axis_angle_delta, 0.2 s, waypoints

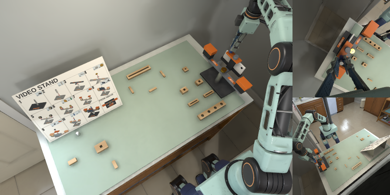R 518 -375 261, -1 2 -100, -73 68 2, 16. Base. Camera 169 357 987, 40 -25 -88, -52 -85 0

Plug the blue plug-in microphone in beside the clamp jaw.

position: 0.0 0.0 -0.4; gripper: 0.0
base: 0.0 0.0 0.0
